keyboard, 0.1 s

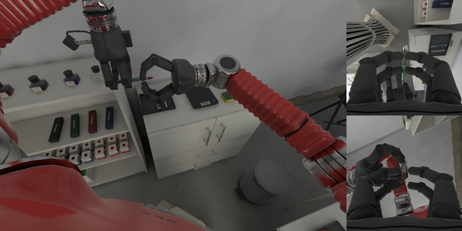R -90 261 334, -99 1 -15, 6 95 -32, 14, tips 18 -15 131, 18 15 131, -18 15 131, -18 -15 131. L -141 275 344, 1 100 0, -17 0 99, 3, tips 19 10 130, 18 -9 129, -18 -10 130, -18 10 130. Camera 1489, 0 77 64, 100 0 0

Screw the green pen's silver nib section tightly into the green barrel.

R> d1 f2 s1 i7 j1 L> x3
